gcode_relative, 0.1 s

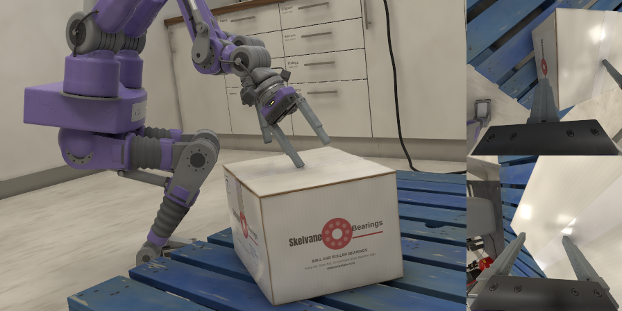R 446 -570 419, 42 -39 -82, -61 55 -58, 78. L 365 -330 418, 9 -36 -93, 21 -90 37, 0. Camera 337 -1705 641, -4 98 -18, 99 2 -13

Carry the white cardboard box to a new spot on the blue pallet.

T1 G91 G1 X-1.1 Y3.7 Z4.5 A0.0 B0.0 C0.0 S80.0
T2 G91 G1 X0.0 Y0.0 Z0.0 A0.0 B0.0 C0.0 S0.2
